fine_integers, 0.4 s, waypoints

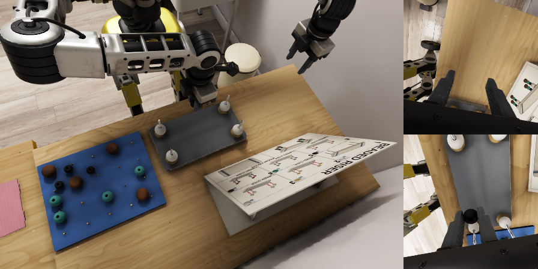R 381 15 155, 0 0 -100, 100 4 0, 23. L 377 370 175, 0 0 -100, 100 4 0, 53. Base. Camera 682 -173 740, -32 26 -91, 42 90 11
38073,1548,15549,21735,22672,-93,2255,37656,37015,17545,-21733,-22666,4,5254,0,0,0

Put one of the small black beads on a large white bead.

37080,13188,13643,22249,22173,14,1764,37684,37049,17558,-21740,-22673,17,5254,-6,1,0
